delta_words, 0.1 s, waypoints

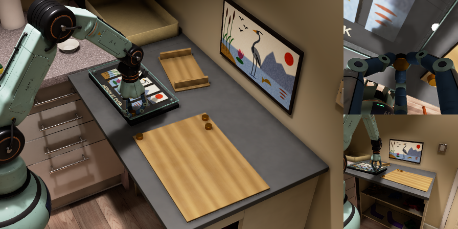R -144 1120 1354, -1 100 1, 50 1 -87, 18, tips 0 -17 147, 16 8 146, -15 8 146. Base. Camera 1171, 0 64 77, 100 0 0

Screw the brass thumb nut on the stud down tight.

R right 0 tipaway 0 close 13t500500500i498501500m500499500 B500500500
